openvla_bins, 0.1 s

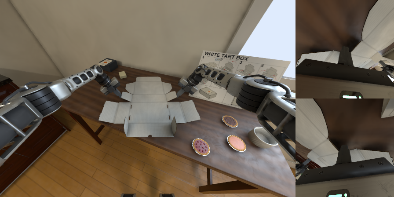R 198 -20 664, -49 61 63, 81 58 7, 0. L -181 -17 662, 49 61 63, 80 -59 -5, 0. Base. Head 0 46. Camera 495, 0 -70 -72

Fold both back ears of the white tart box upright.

124 126 126 128 128 128 0 132 126 126 128 128 128 0 128 128 128 128 128
